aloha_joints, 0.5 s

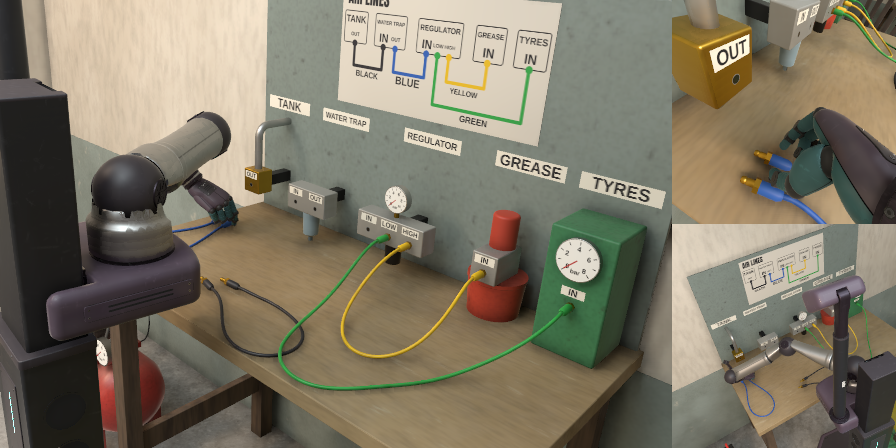R joints -39 88 57 45 81 -95 -14, 525 463 22, 40 12 -91, 28 -96 0, 16, tips 15 25 124, 15 69 125, 6 43 74, -10 40 66, -21 39 60. Torso joints 705. Base. Camera -359 -1001 684, 61 70 -36, 77 -64 6
[-0.686, 1.536, 0.991, 0.782, 1.415, -1.657, -0.239, 0.16, 0.015, 0.025, 0.124, 0.015, 0.069, 0.125, 0.006, 0.043, 0.074, -0.010, 0.040, 0.066, -0.021, 0.039, 0.060, 0.705, 0.000, 0.000, 0.000]

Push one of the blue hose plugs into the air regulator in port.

[-0.698, 1.559, 0.984, 0.744, 1.410, -1.640, -0.252, 0.14, 0.015, 0.027, 0.124, 0.015, 0.066, 0.125, 0.006, 0.043, 0.074, -0.010, 0.040, 0.066, -0.021, 0.039, 0.060, 0.705, 0.000, 0.000, 0.000]
